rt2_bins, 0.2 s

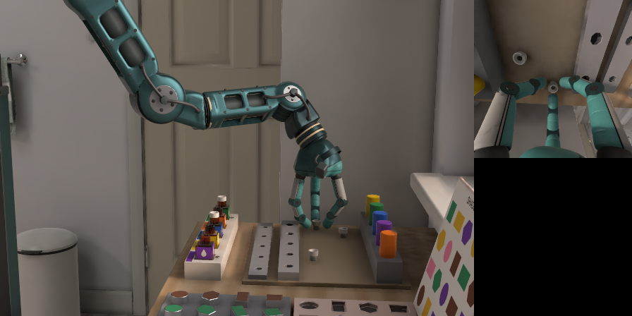R 535 148 29, 0 0 -100, -88 47 0, 28, tips 0 -22 153, 19 11 153, -19 11 152. Base. Camera 471 -1232 422, -7 98 -19, 100 7 0

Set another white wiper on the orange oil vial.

0 128 128 128 128 128 128 210 128 130 129 126 127 128 130 127 128 128 128 128
